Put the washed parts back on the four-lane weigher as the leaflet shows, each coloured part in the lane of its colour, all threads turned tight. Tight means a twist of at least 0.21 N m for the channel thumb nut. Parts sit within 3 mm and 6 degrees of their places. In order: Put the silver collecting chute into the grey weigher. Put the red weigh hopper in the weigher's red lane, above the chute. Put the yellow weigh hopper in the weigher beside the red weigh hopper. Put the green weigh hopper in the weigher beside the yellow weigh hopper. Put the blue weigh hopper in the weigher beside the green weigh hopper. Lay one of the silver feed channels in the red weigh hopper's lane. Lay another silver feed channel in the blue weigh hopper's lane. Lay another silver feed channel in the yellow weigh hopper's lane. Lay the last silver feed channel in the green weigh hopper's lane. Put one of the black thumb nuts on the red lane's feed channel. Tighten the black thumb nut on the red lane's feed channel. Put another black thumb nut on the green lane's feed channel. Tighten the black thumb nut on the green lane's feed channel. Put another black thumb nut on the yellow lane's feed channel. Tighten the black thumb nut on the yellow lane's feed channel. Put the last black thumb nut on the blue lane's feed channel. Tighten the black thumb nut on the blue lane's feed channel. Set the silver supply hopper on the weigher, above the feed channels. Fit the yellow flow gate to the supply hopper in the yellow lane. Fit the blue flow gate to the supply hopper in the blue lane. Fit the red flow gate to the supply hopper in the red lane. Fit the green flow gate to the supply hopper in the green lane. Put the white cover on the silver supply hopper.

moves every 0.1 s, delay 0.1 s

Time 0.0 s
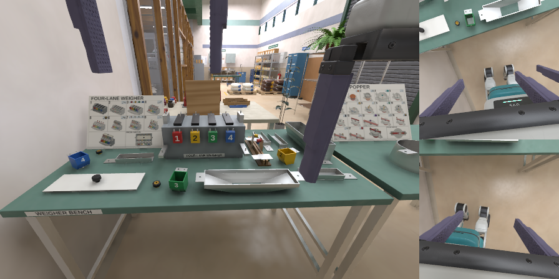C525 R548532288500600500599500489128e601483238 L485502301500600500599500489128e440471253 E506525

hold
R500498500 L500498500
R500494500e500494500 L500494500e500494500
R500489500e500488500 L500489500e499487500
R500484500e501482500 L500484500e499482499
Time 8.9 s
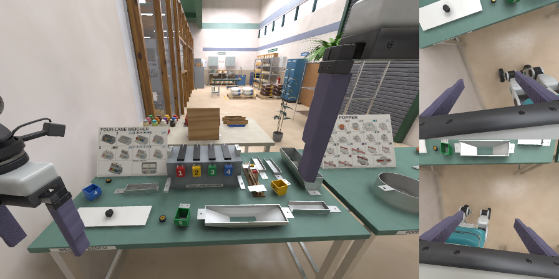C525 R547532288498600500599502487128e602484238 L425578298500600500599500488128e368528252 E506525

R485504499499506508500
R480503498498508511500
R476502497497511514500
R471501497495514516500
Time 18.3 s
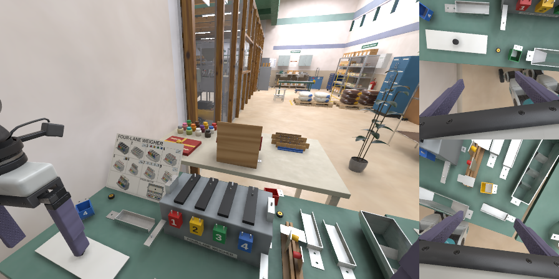C525 R591578279500600500599500489128e636528222 L424578298500600500599500489128e368529251 E506525

B500500549
B500500542
B500500535
R501500499 B500500528
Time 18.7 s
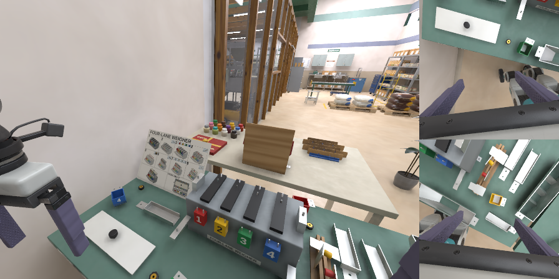C525 R591578279500600500599500489128e636528222 L424578298500600500599500489128e368529251 E506525

B500500519
L501500500 B500500511
L501500501
hold
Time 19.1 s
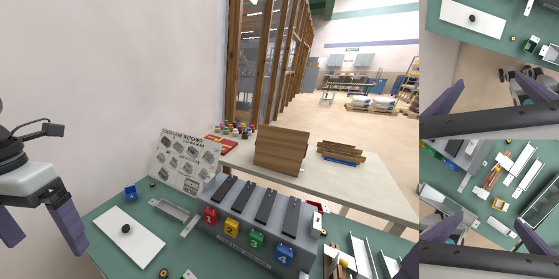C525 R591578279500600500599500489128e636528221 L425578298500600500599500489128e368529252 E506525

hold
hold
hold
E495512
E483539
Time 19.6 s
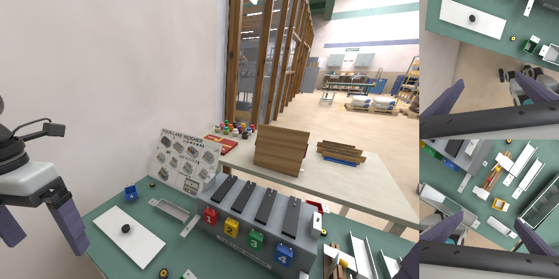C525 R591578280500600500599500489128e636528222 L424578298500600500599500489128e368528251 E506525

E469572
E459596
E457601
E464585
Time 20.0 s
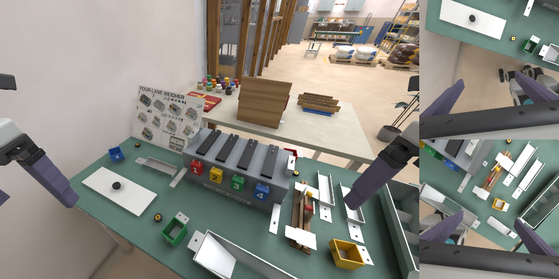C545 R582570295500600500600500504128e635520245 L414570289500600500600500504128e366520234 E498545

E477553
hold
hold
hold
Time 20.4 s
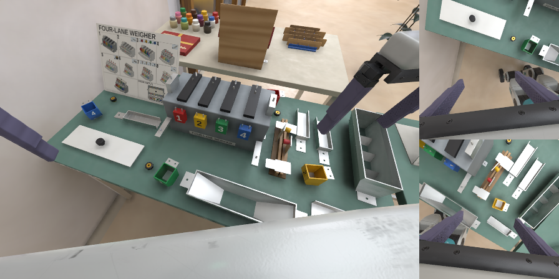C556 R576567304500600500599500512128e633517258 L410567284500600500599500512128e366517226 E493556

hold
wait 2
R499493500500499500476
R497489499500498500500
R488501497500493500500
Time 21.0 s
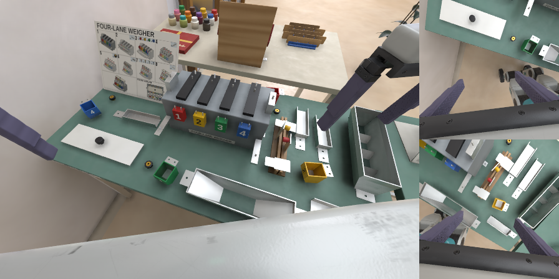C556 R576564304500600500599500513128e633516258 L410567284500600500599500512128e366517226 E493556

R478518496500486500500
R470532495500481500500
R464540494500478500500
R460543495500477501500e482488529
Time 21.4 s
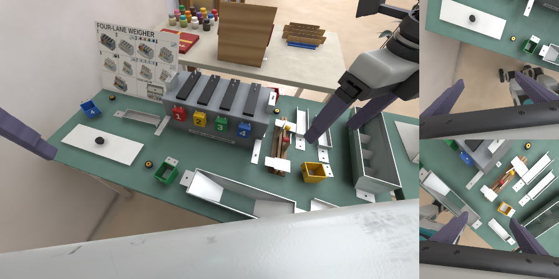C556 R564576302501600500592499539104e629512266 L410567284500600500599500512128e366517226 E493556

R458543496500477501500e476487535
R458542495500477501500e471491539
R458542492500477501500e467495541
R459542488501477501500
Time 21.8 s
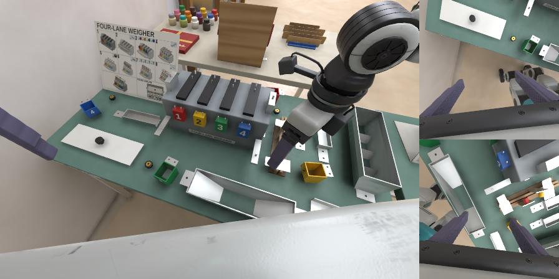C556 R546595299501600499573500568104e615508283 L410567284500600500599500512128e366517226 E493556

R460542482501477501500
R465541475500477501500
R470539470500479501500
R477537471500482502500
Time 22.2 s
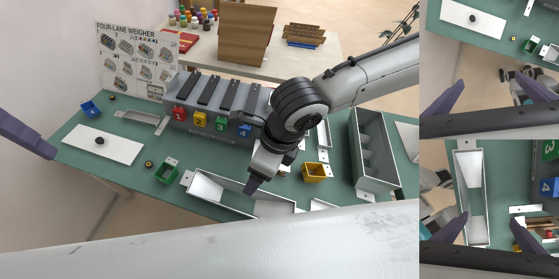C556 R530613289502600500546499589104e596513300 L410567284500600500599500512128e366517226 E493556

R484534476500486502500
R491527487500492501500e479517512
R497520496e488512506
R499511500
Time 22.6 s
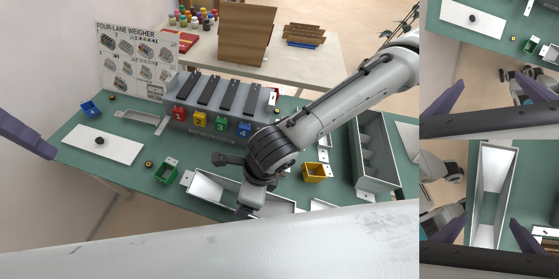C556 R526625282501600500534500594104e586520306 L410567284500600500599500512128e366517226 E493556

hold
hold
hold
R500507500
R500515499
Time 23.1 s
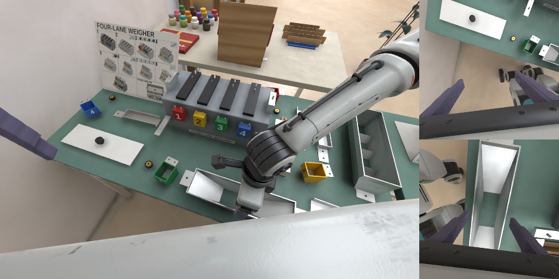C556 R526626282500600500534500594104e586522307 L410567284500600500599500512128e366517226 E493556

R500517499
R500514499
R500507499
R500502500
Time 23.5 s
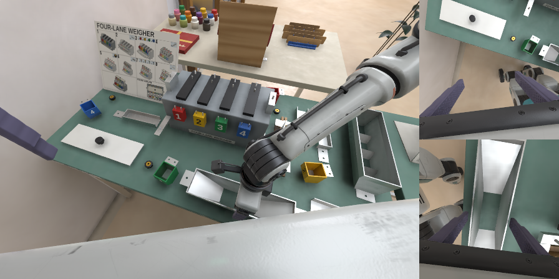C556 R526633282500600500534500594104e584527308 L410567284500600500599500512128e366517226 E493556

hold
hold
R500500500500501500493
hold
hold
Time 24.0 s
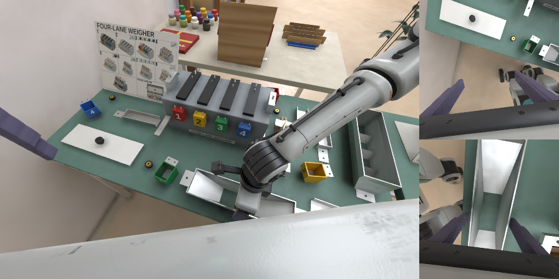C556 R526633282500600500535500594102e585527308 L410567284500600500599500512128e366517226 E493556

R500500500500500500493
hold
R500500500500500500493
hold
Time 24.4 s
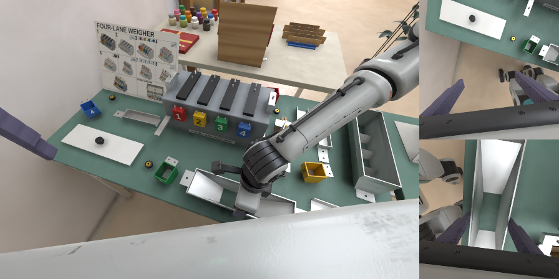C556 R526633282500600500535500594088e585527308 L410567284500600500599500512128e366517226 E493556

hold
hold
R500500500500500500493
R500500500500500500504
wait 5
R500493500
R500485500
R500475500
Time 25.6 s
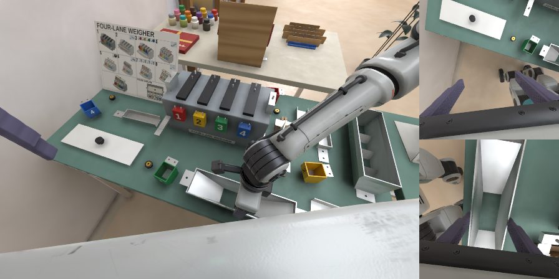C556 R526630282500600500535500594088e585525307 L410567284500600500599500512128e366517226 E493556

R499466501e505474493
R494459509e504469491
R488457518501499500500e503469491
R480463530e497478495
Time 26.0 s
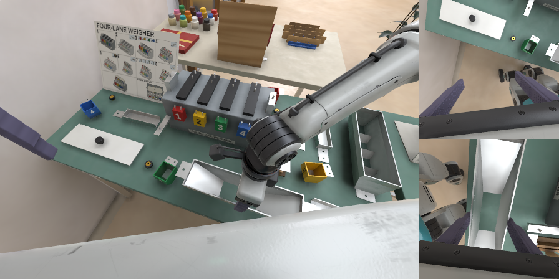C556 R523614286501600500534500594088e587512304 L410566284500600500599500512128e366517226 E493556

R473472539e490488500
R470481544500500501500e483496504
R469488546500499501500e478500506
R468495547e474505508
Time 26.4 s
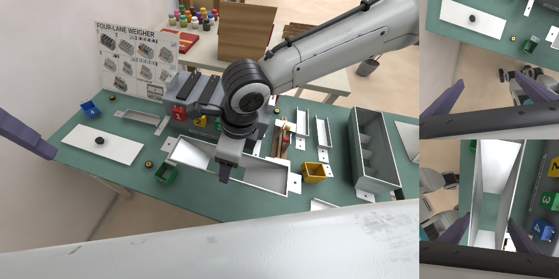C556 R511605304501600499533501594088e580510305 L410567284500600500599500512128e366517226 E493556

R468502546e471510509
R472511543e472515509
R478519537e475519508
R487524527502499501500e483519506
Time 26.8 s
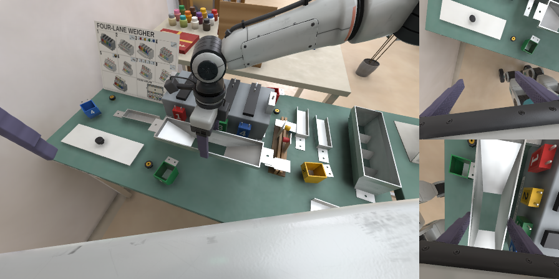C556 R499610322500600499533501594088e568516309 L410567284500600500599500512128e366517226 E493556

R496525516e491517504
R501520509501500500500e496511502
R502513505
R501506502
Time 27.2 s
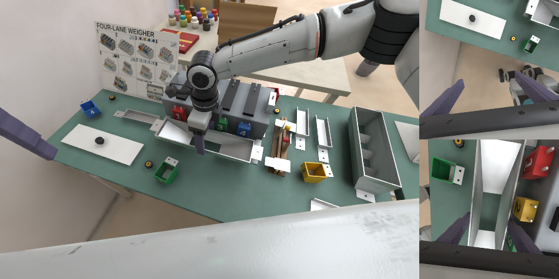C556 R498618327500600500532500595088e565522311 L410567284500600500599500512128e366517226 E493556

hold
hold
R501501501
R501503503
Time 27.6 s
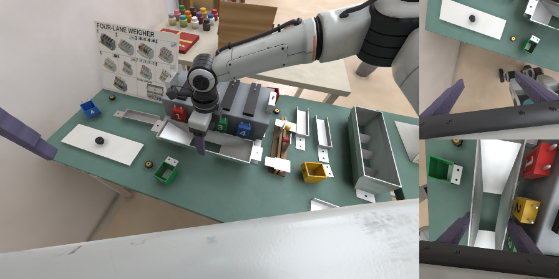C556 R498619327500600500532500595088e565522311 L410567284500600500599500512128e366517226 E493556

R501503503
R501502501
R500502500
R500503499
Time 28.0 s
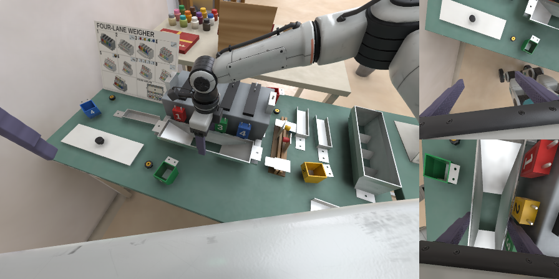C556 R498621328500600500532500595088e565524311 L410567284500600500599500512128e366517226 E493556

R500503500
R500504500
R500504500
R500504500
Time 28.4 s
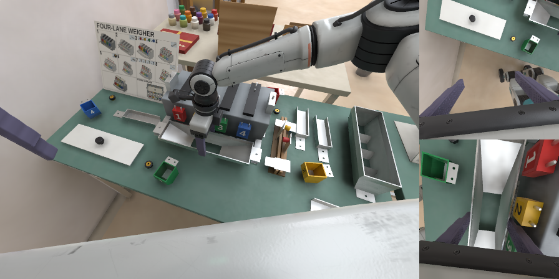C556 R499623328500600500532500595088e565525311 L410567284500600500599500512128e366517226 E493556

R500503500
R499502500
hold
R500500500
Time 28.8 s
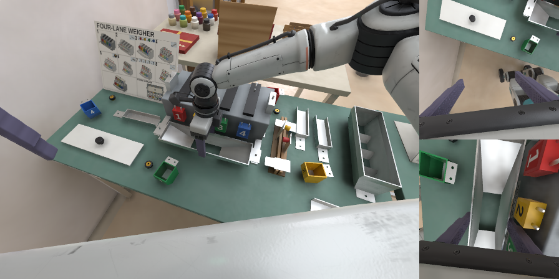C556 R498625328500600500532500595088e564526311 L410567284500600500599500512128e366517226 E493556

hold
hold
R500501500500500500511
hold
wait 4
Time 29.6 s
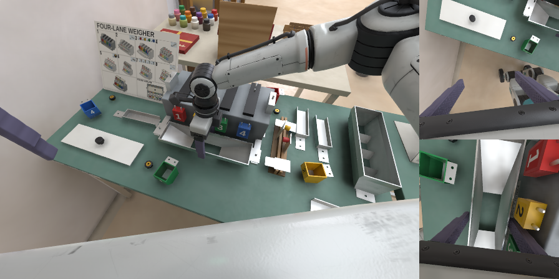C556 R498625328500600500532500595099e564526311 L410567284500600500599500512128e366517226 E493556

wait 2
R500493500
R500484500
R500476500
R501473499e505482497
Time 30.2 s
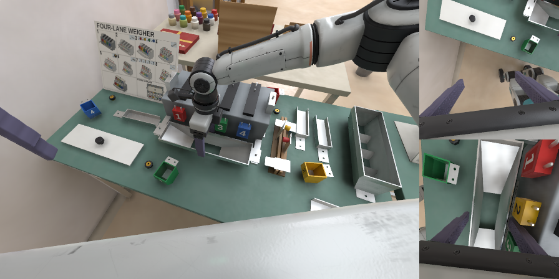C556 R498619328500600500532500595099e566523311 L410567284500600500599500512128e366517226 E493556

R500476500
R500482500
R500491500
hold
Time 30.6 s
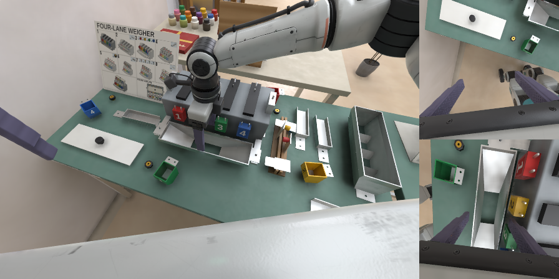C556 R498611328500600500532500595099e567518310 L410566284500600500599500512128e366517226 E493556

R500500500
hold
R500499500500500500493
R500491500
R501480500
R503468502500499500500
